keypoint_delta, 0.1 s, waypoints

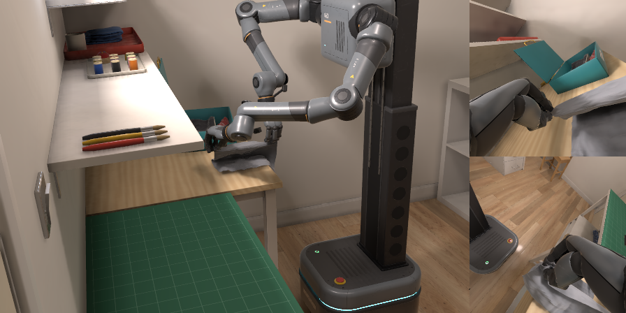R 106 711 1912, -10 94 33, 28 35 -90, 0, tips 15 45 120, 24 55 124, 6 55 124, -13 50 121. L -112 709 1825, -30 89 36, 57 46 -68, 0, tips 15 -47 121, 24 -54 125, 6 -53 124, -13 -48 121. Base. Camera 1581, -2 38 93, 100 6 0

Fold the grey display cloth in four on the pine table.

R513526474489493511491495513t505516493i499487494m500495497r500501500 L513529472488490515489487514t505484492i499516493m500505497r500500500 B500500499
